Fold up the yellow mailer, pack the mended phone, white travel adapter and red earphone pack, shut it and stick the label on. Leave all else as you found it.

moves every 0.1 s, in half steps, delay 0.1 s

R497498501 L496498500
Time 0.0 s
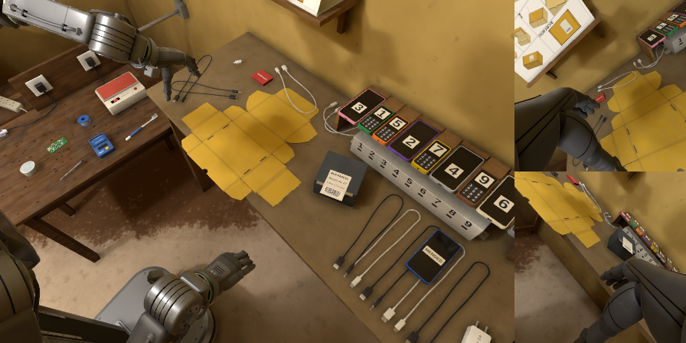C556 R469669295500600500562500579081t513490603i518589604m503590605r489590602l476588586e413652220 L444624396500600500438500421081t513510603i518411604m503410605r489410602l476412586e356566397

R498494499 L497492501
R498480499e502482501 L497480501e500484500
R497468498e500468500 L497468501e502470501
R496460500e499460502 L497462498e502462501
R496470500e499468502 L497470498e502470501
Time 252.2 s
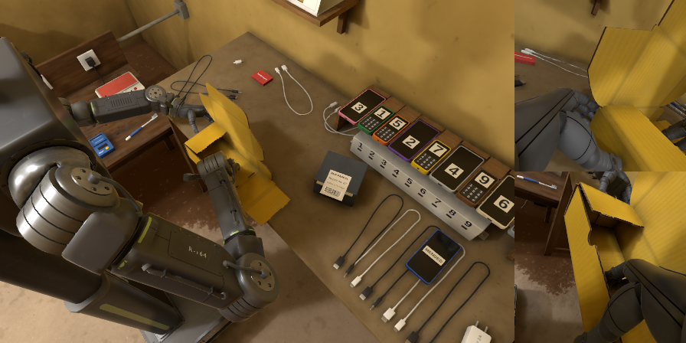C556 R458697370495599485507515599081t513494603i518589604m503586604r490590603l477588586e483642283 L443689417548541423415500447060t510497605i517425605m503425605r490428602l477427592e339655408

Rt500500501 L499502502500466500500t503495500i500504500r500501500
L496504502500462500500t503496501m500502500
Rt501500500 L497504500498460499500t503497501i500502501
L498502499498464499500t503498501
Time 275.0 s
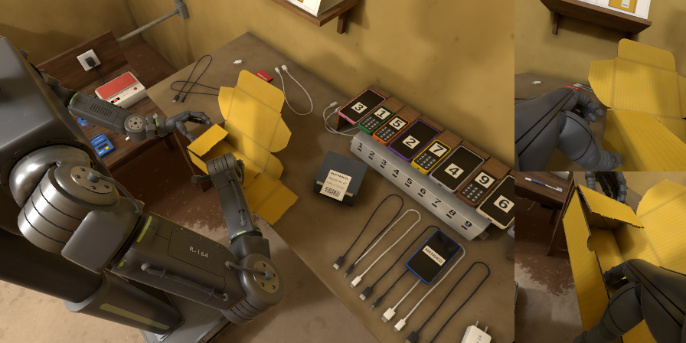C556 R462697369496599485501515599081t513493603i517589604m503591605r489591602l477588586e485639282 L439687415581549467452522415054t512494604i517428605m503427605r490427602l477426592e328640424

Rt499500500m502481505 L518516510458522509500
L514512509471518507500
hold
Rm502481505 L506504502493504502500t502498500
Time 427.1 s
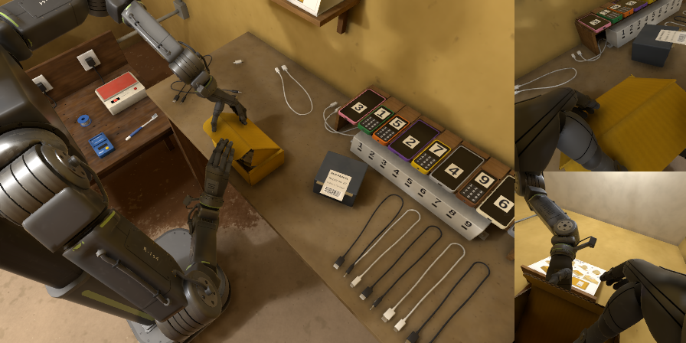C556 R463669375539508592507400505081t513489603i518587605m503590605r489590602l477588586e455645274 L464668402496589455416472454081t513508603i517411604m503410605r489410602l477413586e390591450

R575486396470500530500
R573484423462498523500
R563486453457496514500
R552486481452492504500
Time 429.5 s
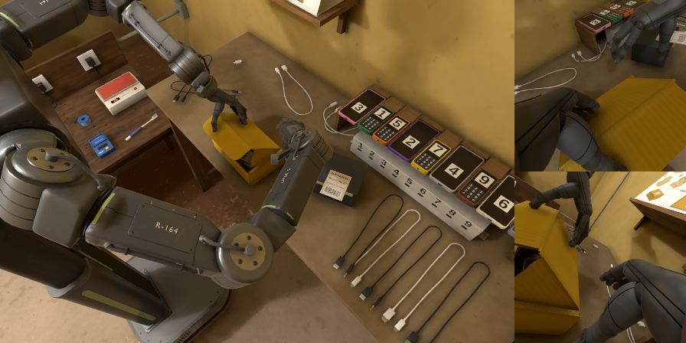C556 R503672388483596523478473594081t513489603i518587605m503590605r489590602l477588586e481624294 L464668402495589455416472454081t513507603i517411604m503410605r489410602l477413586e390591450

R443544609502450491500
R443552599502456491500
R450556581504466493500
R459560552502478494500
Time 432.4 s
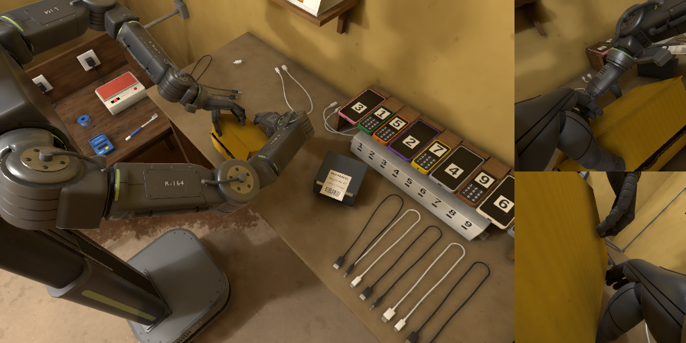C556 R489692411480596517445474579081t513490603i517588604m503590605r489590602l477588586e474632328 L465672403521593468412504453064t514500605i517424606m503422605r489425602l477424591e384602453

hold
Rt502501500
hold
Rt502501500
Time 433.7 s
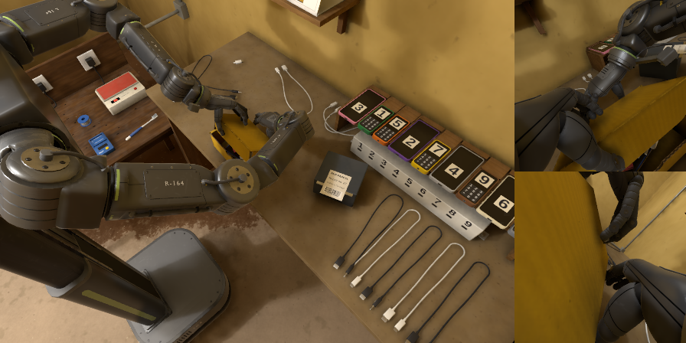C556 R489692411480596517445474579081t513493603i518586605m503590605r489590602l477588586e474632328 L467673405520593468412503453060t514497604i517426606m503423605r490425602l477425592e385602452

Lt500484499i500506500m500505500r500505500l500503500
Ri501496501 Lt498502500i500498500m500501501r500499500l499497499
Lt498506500i500496500
Ri501496501 Lt498507500i501495499m500499500r500497500
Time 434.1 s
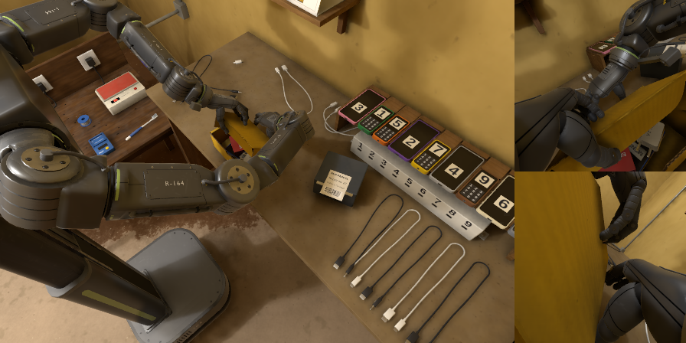C556 R489692411480596517445474579080t513493603i517582606m503590605r489590602l477588586e474632328 L468673405520593468412503453052t513493605i517429606m503427605r490427602l478429593e385602452

Li500498500r500499500
Rt502500500
Lt498497500i500501500
Rt501500500i500498501 Lt498496500
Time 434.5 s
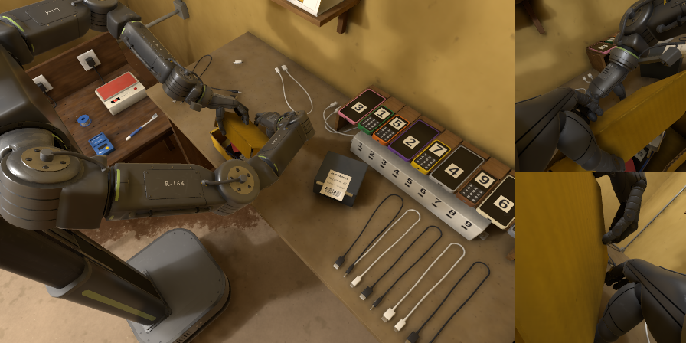C556 R489692411480596517445474579079t514493603i517580606m503590605r489590602l477588586e474632328 L468673405520593468412503453061t513500604i518426606m503426605r490426602l477427592e385602452

Lt498495500
Lt498494500
Ri501499500 Lt498493500
Ri501500500 Lt498493500
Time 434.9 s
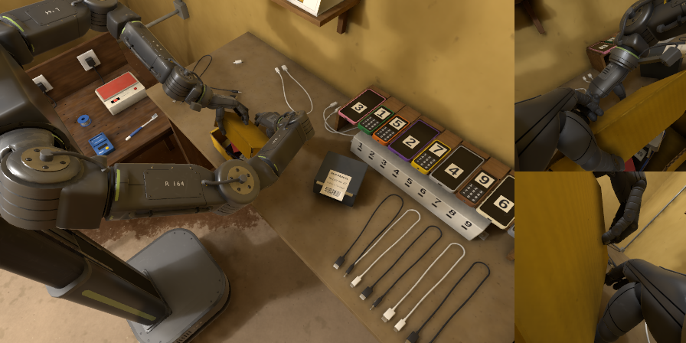C556 R489692411480596517445474579079t514493603i517579607m503590605r489590602l477588586e474632328 L468673405520593468412503453059t513498604i518427605m503426605r490426602l477427592e385602452

Ri501501499 Lt498493500
Ri501502499 Lt498493500
hold
R497498497t501500500i501503500
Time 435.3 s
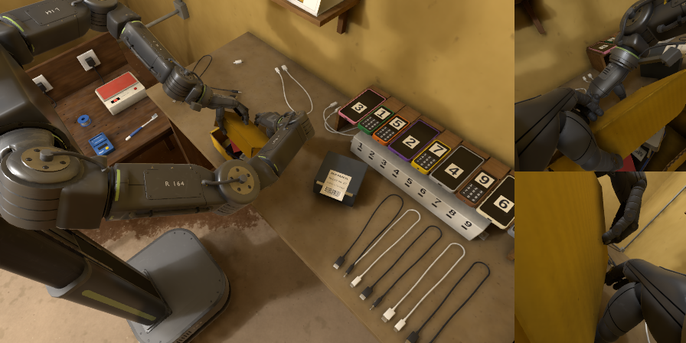C556 R489692410480596517445474579079t514493603i517579606m503590605r489590602l477588586e474632328 L468673405520593468412503453057t513496604i518427605m503426605r490426602l477427592e385602452

Ri501502500 Lt498494500m500501500
hold
L497502500501500498500
Ri501500500 L493512496509502486500
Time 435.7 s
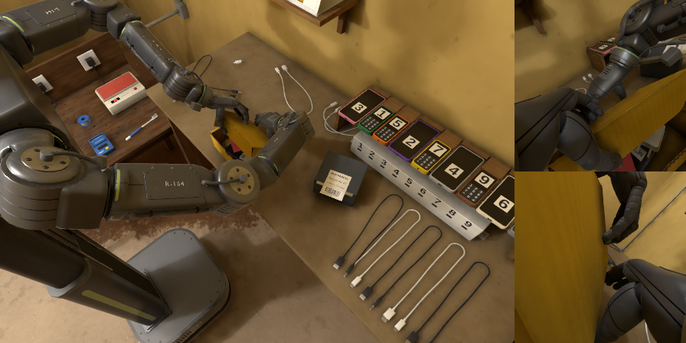C556 R489692410480596517445474579080t514493603i517581606m503590605r489590602l477588586e474632328 L468673405520593468412503453056t513495604i518427605m503426605r490426602l477426592e385602452

R496498499500500500500 L486520491515504473500t498495501
L478528486521504463500e463576498
L473530482521502460500e460584492
L473528480519500471500e473566488
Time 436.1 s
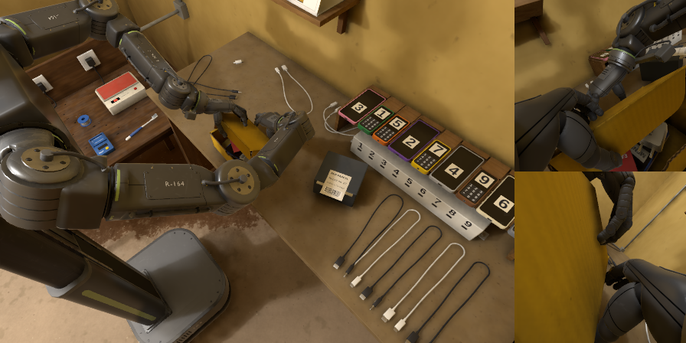C556 R489692410480596517445474580080t513493603i517581606m503590605r489590602l477588586e474632328 L467676405532591475412518455055t512494605i518427605m504425605r490425602l477426592e382608452

L474524478514498486500e490544487
Rt499499500 L481520482509496511500m500504500r500502500
R498498499t499497500i500506499 L487514484505496528500t499497499m500506500r500504500
Ri499508498 L493510489501496530500t500497499m499507500
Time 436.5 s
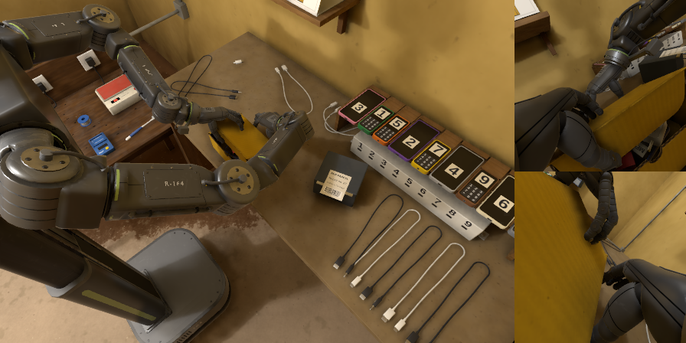C556 R488692410480596517445474579081t514492603i518581606m503590605r489590602l477588586e474632328 L464679402538591483414527456058t511494605i518425605m504422605r489423602l477426592e379616451

Rt499498500 Lm499509500r500506501
Lt501496500m499510500
L494506495m499511500r500507501
Lm499512500r500508500
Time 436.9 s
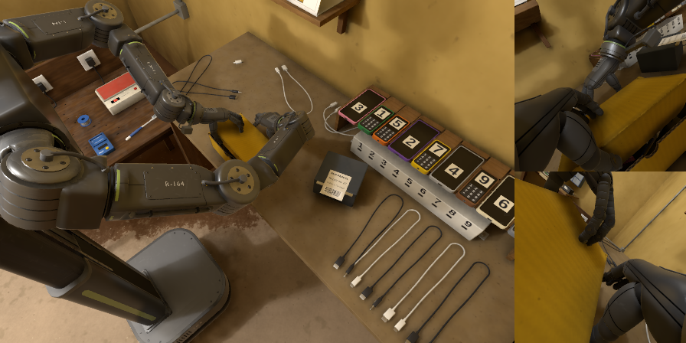C556 R489692410480596517445474579081t513490603i517586605m503590605r489590602l477588586e474632328 L463680402529594485413520455060t511496604i518426605m504421605r489422602l477426592e383613450

Lt501494500m499514500
Lr500509500
Lm500515500r500509500
Lt502493500m500516499r500509500
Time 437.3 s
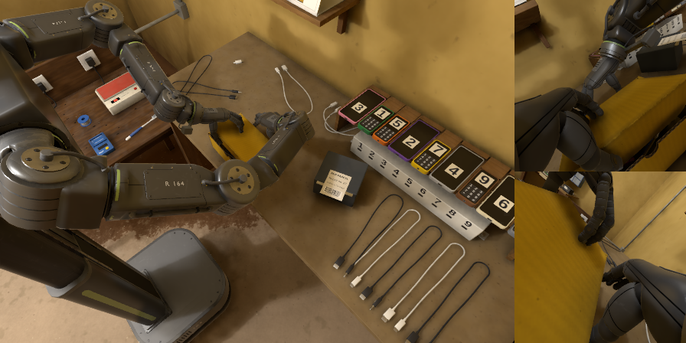C556 R489692410480596517445474579081t513490603i517587605m503590605r489590602l477588586e474632328 L463680402529594485413520455060t512497604i518426605m503421605r489424602l477426592e383613450

L494508495497500510500t502492500m500517499r500509500
L494508492498500522500r500509500
L492510491497498534500t501491500m500518498
L492510491498498543500r500509500
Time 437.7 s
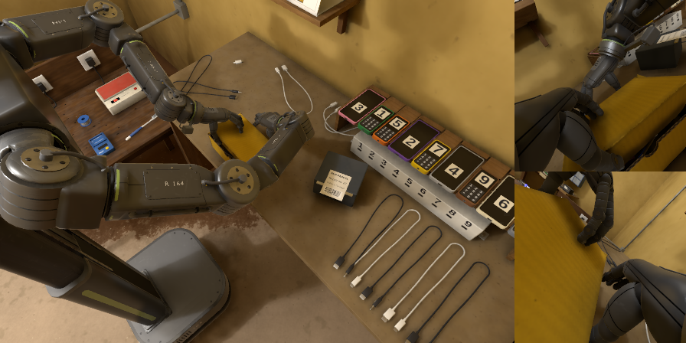C556 R489692410480596517445474579081t513490603i517587605m503590605r489590602l477588586e474632328 L463680402523596485412514455061t513498604i518427605m504422606r489425602l477426592e385611449

R505494491 L492514491500498547500t500489501m500520498e552456478
R518486479500502500500 L494516492499500548500m499521498e553458474
R532478465500504500500 L494518492498500543500t499486500m499523497r500509500e549464473
R540472458 Lt499485500m499521497r500503500e531478482
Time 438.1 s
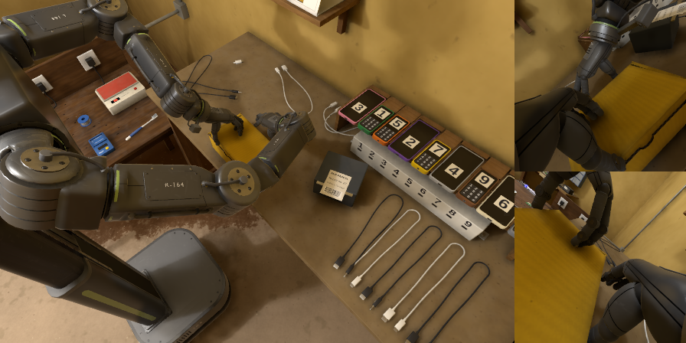C556 R491690408480596517446474580081t513490603i517587605m503590605r489590602l477588586e475631326 L462682401501599487411495454046t513491605i518427605m503437604r489433602l477426592e393605446

R544460448503510503500 L497490497498502509500t499501500m500503500r500495500
R541442438505518507500 L491464498500504484500t500507500m500488502r500493500
R535430425509526511500 L479448506499512473500t500508500m500485503
R529426412514534512500 L463444519498524475500m500488501
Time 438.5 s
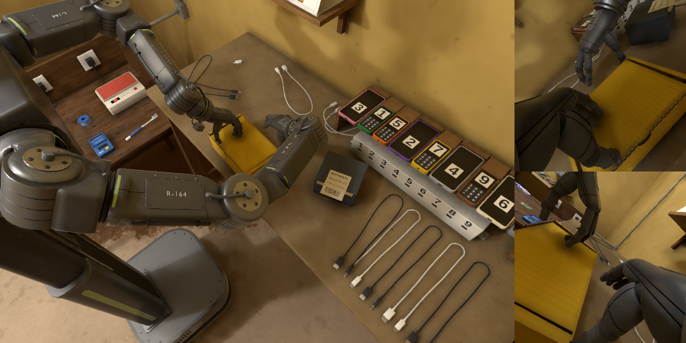C556 R497684401479596520451472582081t513490603i517587605m503590605r489590602l477588586e478630318 L462680401500599486411494456048t513491605i518426605m503435604r489428602l477426592e394603446

R520438405518540513500 L448454534496536486500e424458556
R512460398521544510500 L437466547495544496500e422446552
R505478397523546506500 L434474554496548502500m500499500e425432546
R501492396525548505500 L433478558495550506500
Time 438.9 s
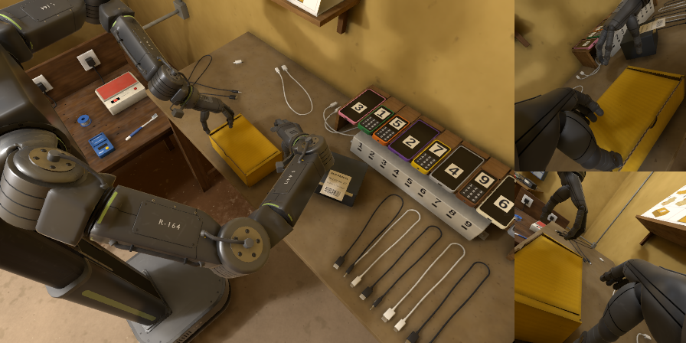C556 R501675387480592534471462588081t513490603i517587605m503590605r489590602l477588586e479629296 L454673406505599484404501473055t513495605i518427605m503427605r489426602l477426592e383598454

R500496398525548505500 L433480558495550509500e437420528
R497500398525548505500 L433480558495550509500e444420521
R496502405523546504500 L437480557496548507500e457420511
R497504414522542502500 L442480553496544507500e477414499
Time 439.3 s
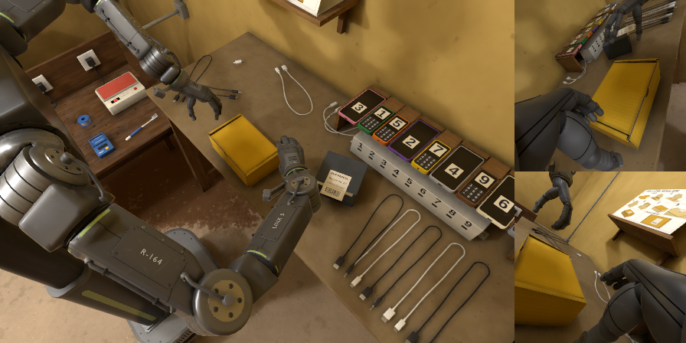C556 R501674371488586550495449586081t513490603i517587605m503590605r489590602l477588586e472628274 L444670414496598482400496500056t513495605i518427605m503427605r489426602l477426592e372586459

R498504422519538503500 L449482546495540506500e507400482
R500504422520540504500 L466484537497528503500e518416479
R500502419522542502500
R500502432517534501500 L494494513
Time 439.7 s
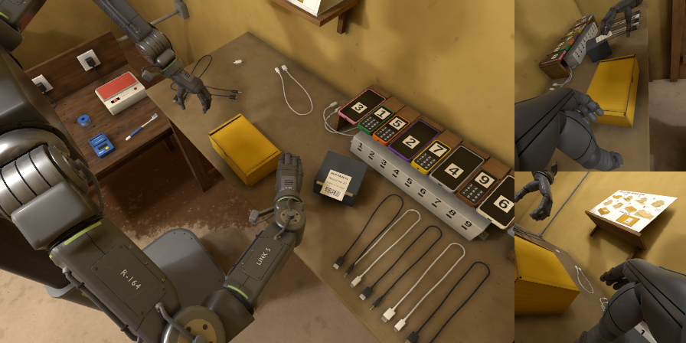C556 R502674360499580560513440579081t513490603i517587605m503590605r489590602l477588586e462628260 L436667421489598481402494521056t513495605i518427605m503427605r489426602l477426592e369573459

R499502455510522501500
hold
hold
hold
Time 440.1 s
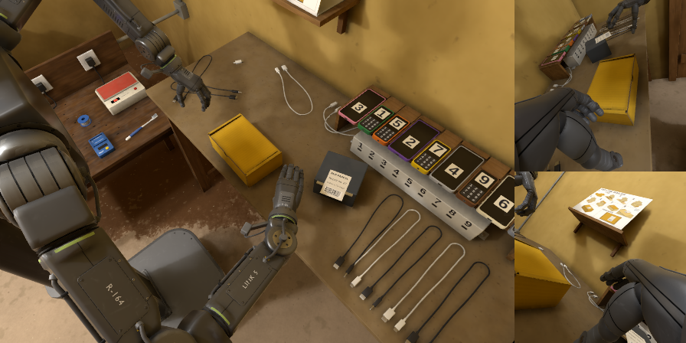C556 R502675353506576565523436573081t513490603i517587605m503590605r489590602l477588586e452630254 L436667422489598481403494522056t513495605i518427605m503427605r489426602l477426592e371570458

hold
hold
hold
R496498499
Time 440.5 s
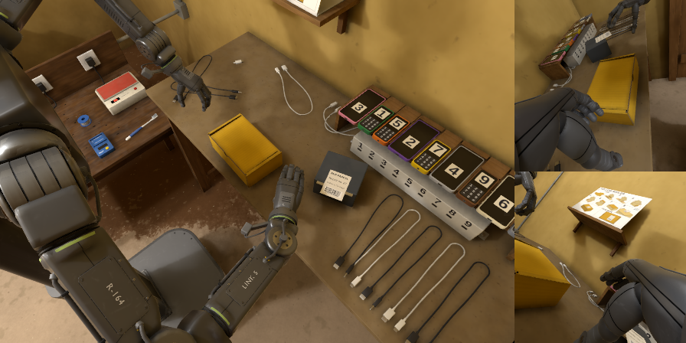C556 R502675353506576565523436573081t513490603i517587605m503590605r489590602l477588586e452630254 L436667422489598481403493522056t513495605i518427605m503427605r489426602l477426592e371570458

L494500498
hold
hold
hold
hold
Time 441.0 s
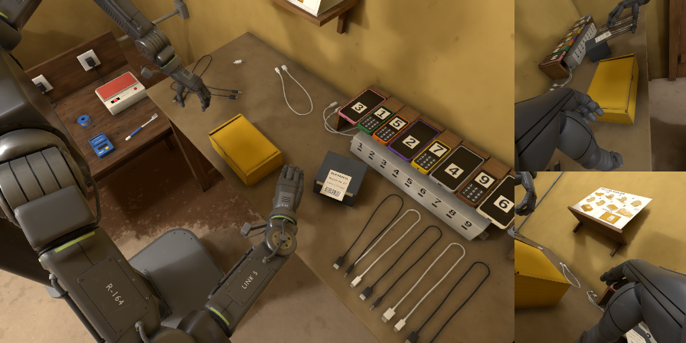C556 R502675353506576565523436573081t513490603i517587605m503590605r489590602l477588586e452630254 L436667422489598481403493522056t513495605i518427605m503427605r489426602l477426592e370570458

hold
R497498500
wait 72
R511500481512504495500t500511501i500495500m500495500r500495500l500497502
R525504461525508489500t500516501i500490500m500489500r500489500l500492504
R536508444534512484500t500516501i500490500m500488500r500488500l500491504
R541510438537514484500t500514500i501493499m500488500r500488500l500491504 L497498497
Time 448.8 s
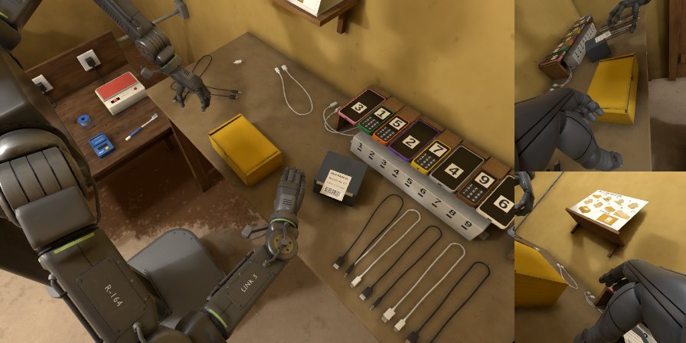C556 R504675350510571570523430568066t513502604i517579606m504582605r489582602l477582589e446636255 L436667422489598481403493522056t513495605i518427605m503427605r489426602l477426592e370570458

R544512438538514482500t500513500i501492499m500488500r500488500l500492502
R550514440537516481500t500512500i500489500m500488500r500488500l500489501
R564520449532520480500t500504500i500488500m500488500r500488500l500487500
R578528463525524482500t500503500i500493500m500495500r500495500l500490500
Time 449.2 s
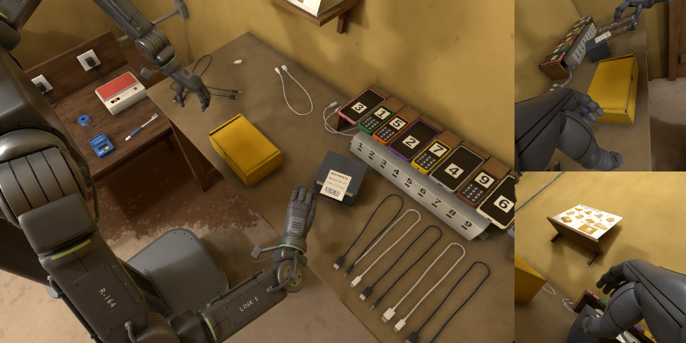C556 R511676341519556580521418553042t513515604i518570605m504569605r490569602l477572592e441644260 L435667422489598481403493522056t513495605i518427605m503427605r489426602l477426592e370570458

R587536487513526488500t500502500i500495500m500495500r500495500
R589538507501526490500i500498500m500499500
R567528514t501514497i500492499m500496499
Rt500501500i500498500m500499500
